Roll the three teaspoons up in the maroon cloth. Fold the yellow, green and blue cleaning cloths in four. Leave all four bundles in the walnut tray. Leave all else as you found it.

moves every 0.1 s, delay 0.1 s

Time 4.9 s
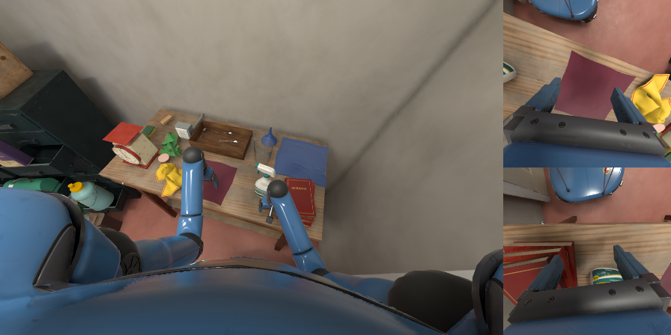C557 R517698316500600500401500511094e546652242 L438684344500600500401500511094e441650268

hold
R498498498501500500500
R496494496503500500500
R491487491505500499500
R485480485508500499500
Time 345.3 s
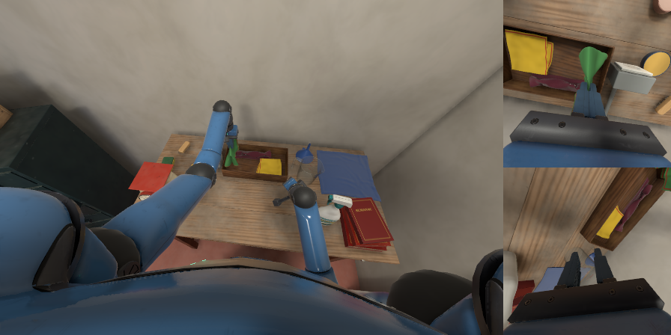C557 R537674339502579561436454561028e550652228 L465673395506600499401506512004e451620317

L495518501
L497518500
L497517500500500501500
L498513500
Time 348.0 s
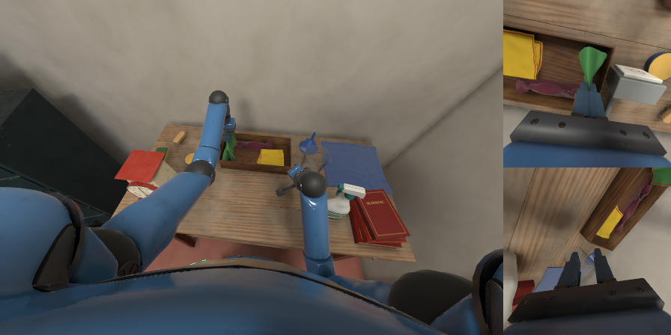C557 R537649339502579562436453561028e547652241 L463658395505600499401505512004e450617319

R500500500e498516513 Le500512503
Re498513511 Le500510503
Re498510509 Le500508502
R500500500e499507507 L500500499e500506502
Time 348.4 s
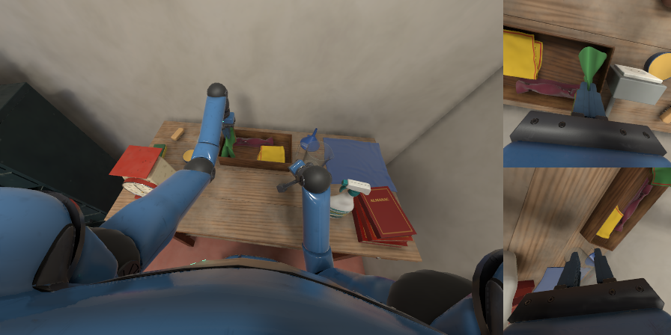C557 R537642339502579562436453561028e546652247 L463651395505600499401505512004e451616320

Re499505504 Le500504501
L500500500
hold
hold
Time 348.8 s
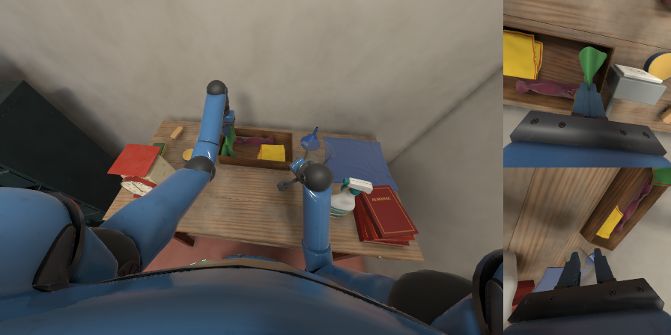C557 R537641339502579561436454561028e546652248 L463650395505600499401505512004e451615320

L500503499
L501505499
L503507499501500501500
L505509499501500503500
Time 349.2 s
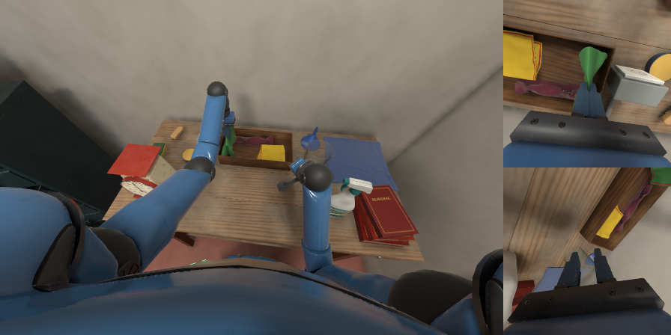C557 R537641339502579561436454561028e546652248 L464652395504600499401504512004e451616320

L509510499501500503500
L512508498501500503500
L512506498501500503500
L513506498500500503500
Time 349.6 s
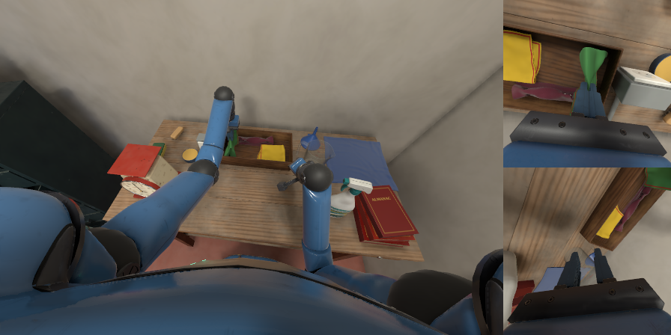C557 R537641339502579561436454561028e546652248 L467655395500600500401500512004e453617318

L513506498500500503500
L513505498501500504500
L513505498501500504500
L512504498500500503500
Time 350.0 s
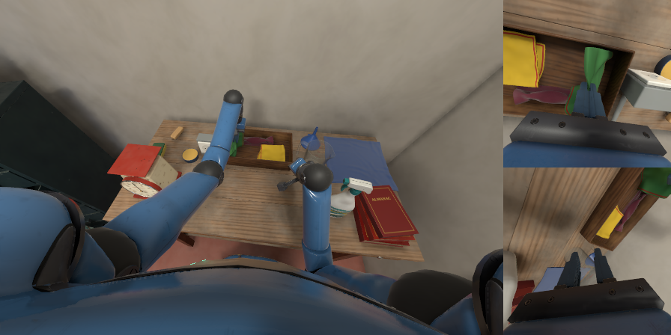C557 R537641339502579561436454561028e546652248 L473658394495600501401495511004e458617318

L509503498500500502500
L505502499
L503501499500500501500
hold
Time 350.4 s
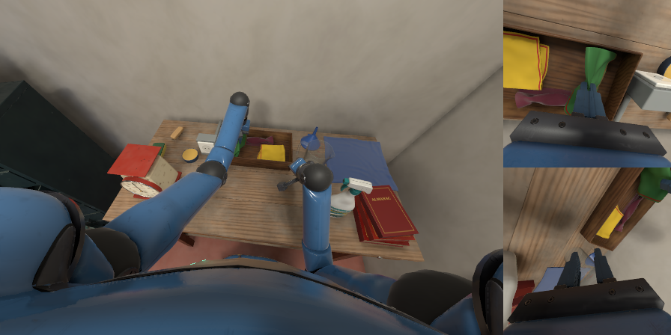C557 R537641339502579561436454561028e546652248 L477660393492600501401492511004e461617317

hold
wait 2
L501501500
L503503499
L507505499500500501500
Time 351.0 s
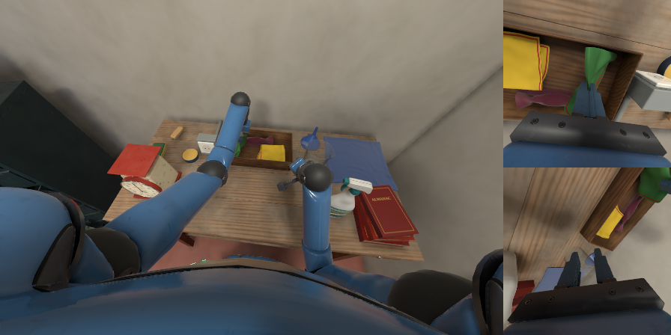C557 R537641339502579561436454561028e546652248 L477660393491600501401491511004e461616317

L510508499501500502500
L512508499501500503500
L512509498
L511509499501500502500
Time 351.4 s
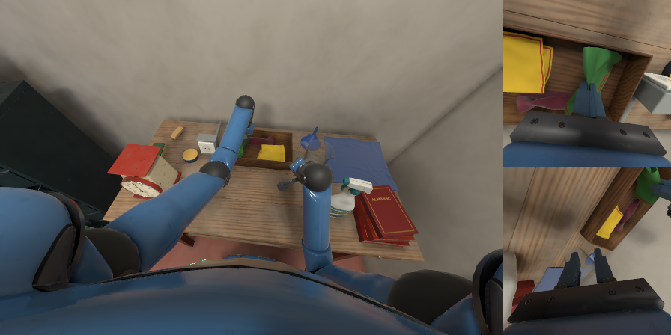C557 R537641339502579561436454561028e546652248 L482663393488599501401488511004e464616317

L510509499
L510510499500500501500
L509511499500500501500
L509511499
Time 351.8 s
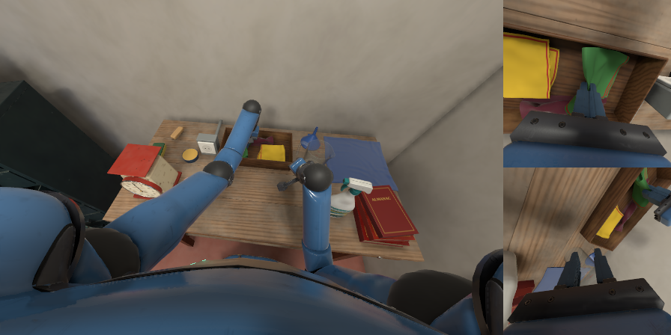C557 R537641339502579561436454561028e546652248 L486668392486599502402486511004e467615317

L509511498
L508512498500500501500
L508512499
L508512499
